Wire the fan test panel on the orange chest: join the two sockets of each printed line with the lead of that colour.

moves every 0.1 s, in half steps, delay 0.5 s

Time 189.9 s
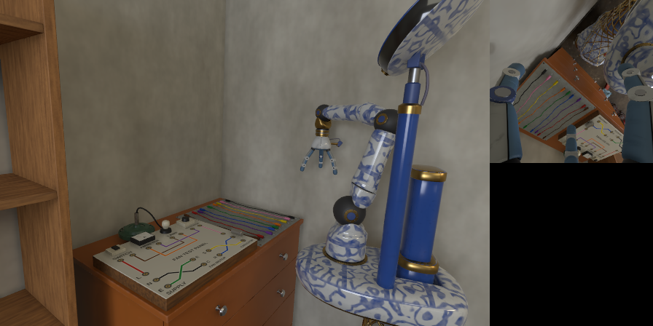C511 R589563569500600500466500406142t500418647i571541647m429541647e625507497

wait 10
R500494500
R500480500e500482500
R500466500e500464500
R500462500e500456500
R500466500e500462500
R500478500e500476500
hold
hold
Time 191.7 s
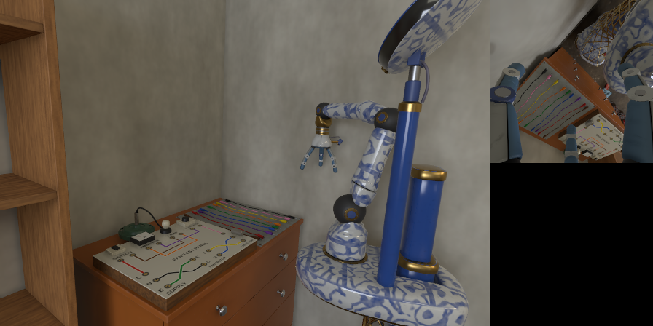C511 R589560569500600500466500406142t500418647i571541647m429541647e625506497

hold
hold
B500501499
B500506492
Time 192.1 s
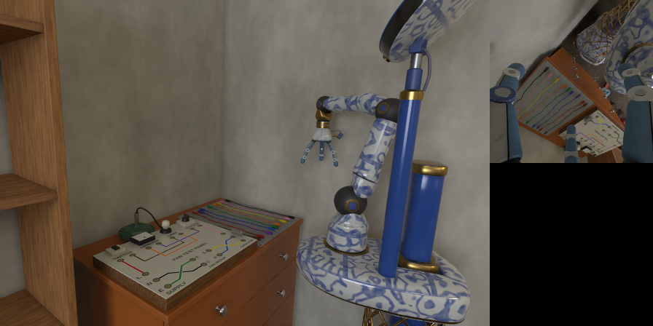C511 R589554569500600500466500406142t500418647i571541647m429541647e625498497

B499515479
B498526465
B498534454
B498539447
B499539446
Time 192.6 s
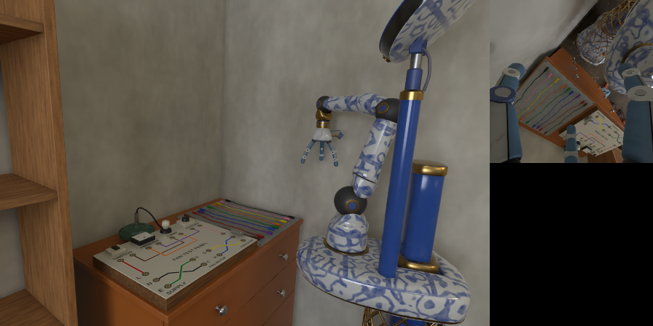C511 R589554569500600500466500406142t500418647i571541647m429541647e625498496

B499536451
B499530459
B499521471
B499511485
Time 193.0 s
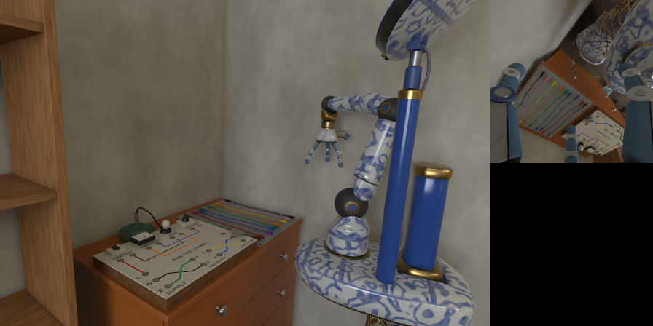C511 R594554561500600500457500410142t500418647i571541647m429541647e622498485

hold
hold
hold
hold
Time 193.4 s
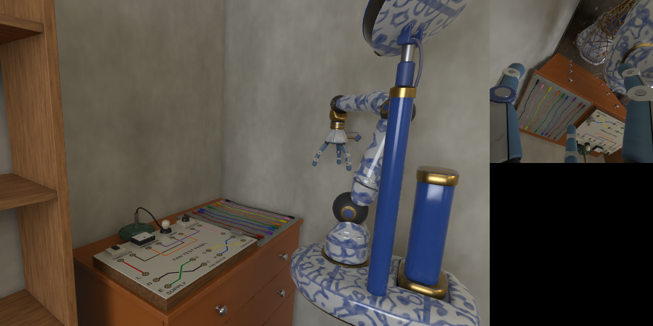C511 R599554548500600500444500417142t500418647i571541647m429541647e616498469

hold
hold
R487500500497504496500t500504500i497498500m503498500
R472500502496510494500t500509500i492495500m508495500
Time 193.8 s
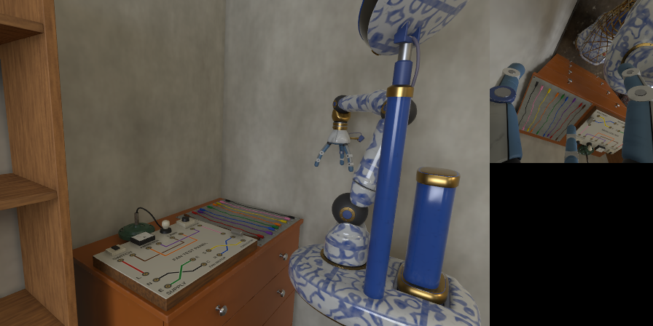C511 R601554546500600500442500419142t500418647i571541647m429541647e615498466

R460502505494516490500t500512500i490494500m510494500
R454506504493520488500t500510500i491495500m509495500
R452512504494522488500t500507500i491495500m509495500
R453518502496524489500t500505500i491495500m509495500
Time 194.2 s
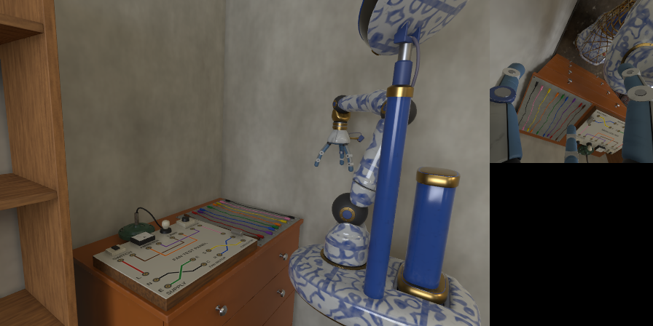C511 R600554546500600500441500419142t500418647i571541647m429541647e615498466

R457524502498524490500t500505500i491495500m509495500
R459530503497526492500t500506500i491495500m509495500
R461532503499526493500t500507500i491495500m509495500
R463532504502524492500t500508500i491495500m509495500
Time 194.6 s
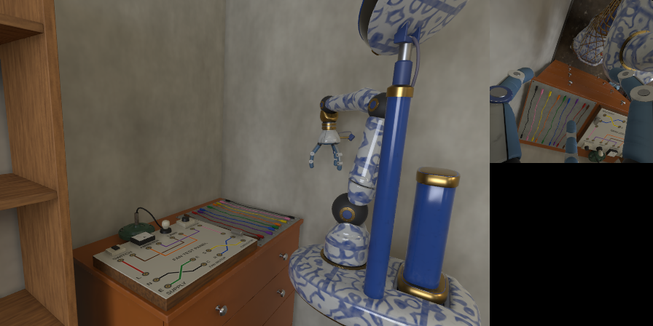C511 R591555546508600495431501427120t500432647i559534647m441534647e607496471

R463532502502524492500t500508500i490494498m510494498
R463534502501526494500t500508500i490494494m510494494
R463534502501526494500t500508500i490494490m510494490
R463534502502524492500t500508500i489494488m511494488
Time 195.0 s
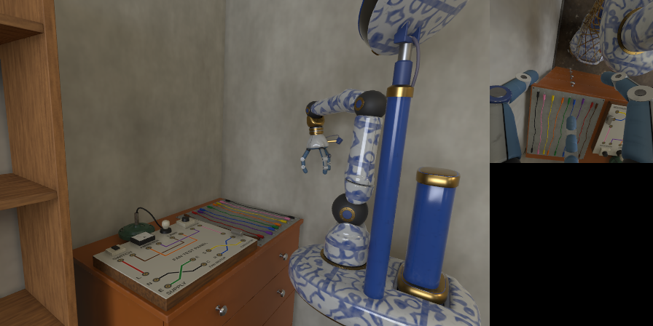C511 R582560547514599490419505442099t500439647i548528647m452528647e598494475

R462534502502524492500t500511494i490494492m510494492
R461534503502526492500t500512489i491495495m509495495
R463532504502526492500t500512487i492495498m508495498
R463532502502524490500t500511491i495497499m505497499
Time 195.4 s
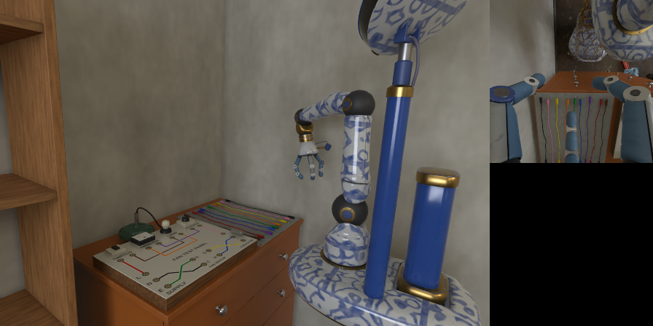C511 R574568548518598488410511459072t500449647i535520643m465520643e590494479

R463534502504524491500t500508496i496498500m504498500
R463534502503524493500t500506499i497498500m503498500
R463532502502524492500t500505500
R463532504502524490500t500505500
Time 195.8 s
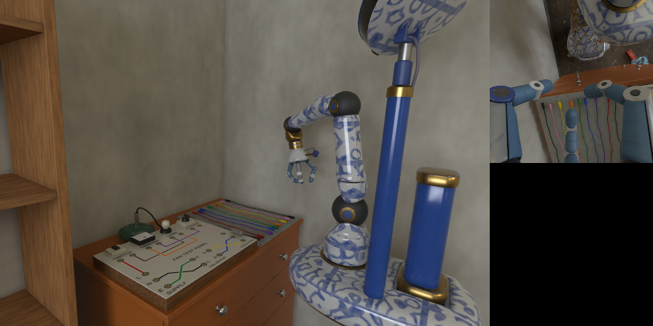C511 R565575548522596485404518477044t500464639i523513633m477513633e580495484

R463534504504524491500t500503500
R463534502504524491500t500504498i496498498m504498498
R463534502505524489500t500502500i500500501m500500501
R462534502505524489500t500503499i497498499m503498499
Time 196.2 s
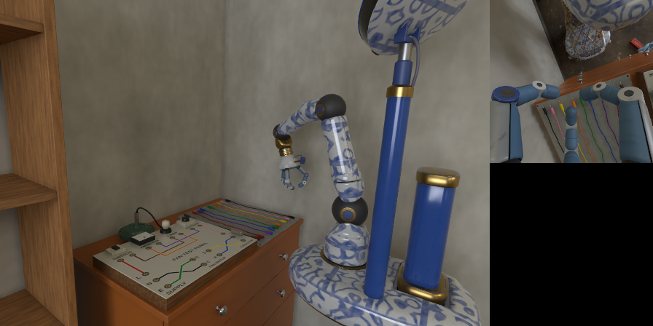C511 R557583549526595482403525496029t500474633i518510632m482510632e571497488

R462536502505524489500t500501501i501501501m499501501
R463540504504522491500
R461550503504522491500
R459560503504522491500
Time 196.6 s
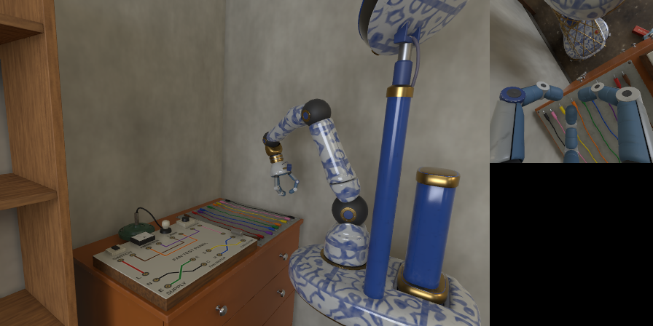C511 R549590550530593479407533515022t500479632i516509632m484509632e560501492

R461568503504518491500e441548516
R465572503503514493500
R466572502505514494500i501500500
R468568502505514494500
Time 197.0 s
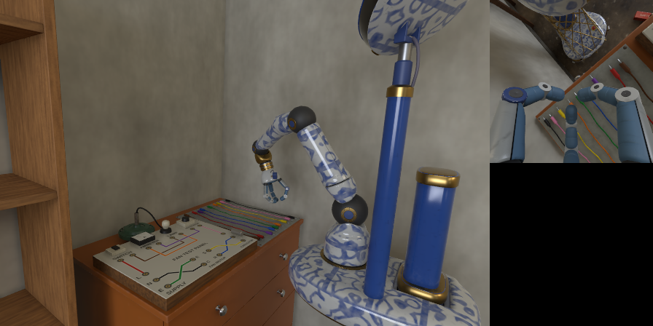C511 R540599550534591476414540532022t500480633i516509632m484509632e549508496

R472556502503510495500
R479540501502506496500
R491520500
hold
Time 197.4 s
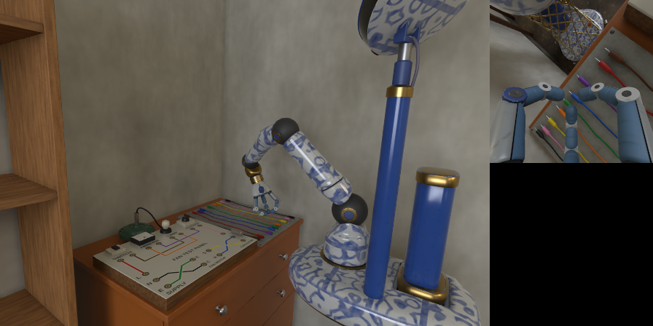C511 R532614551537589474422545544023t500480633i517510633m483510633e537518500

hold
hold
hold
R512514499500502500500
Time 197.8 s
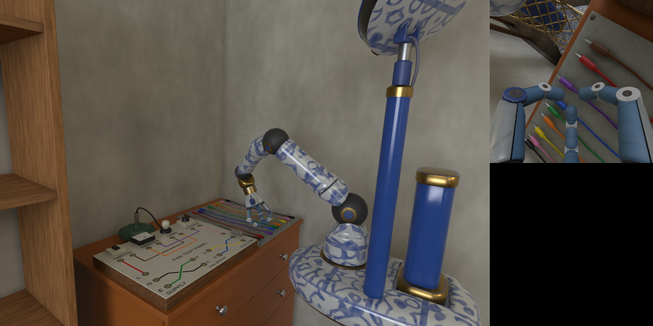C511 R526625551540588473428548550023t500480633i517510633m483510633e529528504

R521530497500504500500
R521536499
R514534498
R507530499
R503522499
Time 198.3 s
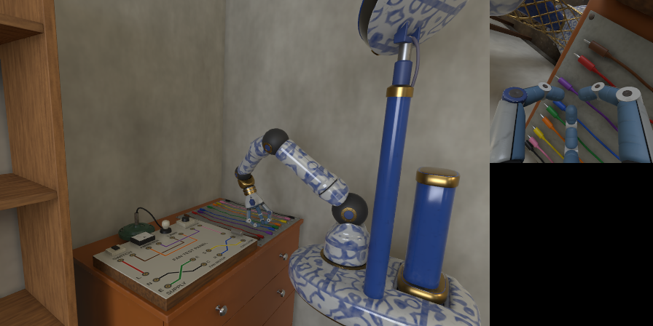C511 R526626551539588473427547550023t500480633i517510633m483510633e529528504

R501516498m499501501
Ri500503502m499502502
Rm498503502
R503512499500500500500i501504503m498504503
